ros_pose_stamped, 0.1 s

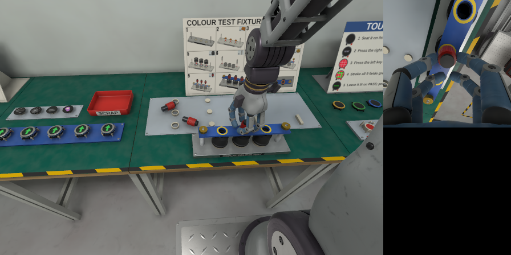R 642 -1 121, 0 -1 -100, -92 -38 0, 28, tips 18 -21 147, 18 22 147, -18 12 144, -18 -11 144. Base. Head -4 51. Camera 297 185 546, 63 -4 -78, -7 -100 0
pose: {position: {x: 0.6419, y: -0.0007, z: 0.1213}, orientation: {x: 0.831, y: -0.556, z: 0.001, w: 0.003}}
gripper: {position: 0.0276}
thumb: {thumb_x: 0.0178, thumb_y: -0.0214, thumb_z: 0.1468}
index: {index_x: 0.0184, index_y: 0.0222, index_z: 0.1471}
middle: {middle_x: -0.0184, middle_y: 0.0118, middle_z: 0.1439}
ring: {ring_x: -0.0184, ring_y: -0.0108, ring_z: 0.1437}
base: {forward: 0.0000, left: 0.0000, turn_left: 0.000}
head: {pan: -0.066, tilt: 0.887}

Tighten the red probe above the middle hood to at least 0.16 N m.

pose: {position: {x: 0.6409, y: -0.0016, z: 0.1212}, orientation: {x: 0.852, y: -0.523, z: 0.001, w: 0.003}}
gripper: {position: 0.0293}
thumb: {thumb_x: 0.0178, thumb_y: -0.0235, thumb_z: 0.1468}
index: {index_x: 0.0184, index_y: 0.0225, index_z: 0.1470}
middle: {middle_x: -0.0184, middle_y: 0.0138, middle_z: 0.1439}
ring: {ring_x: -0.0184, ring_y: -0.0123, ring_z: 0.1439}
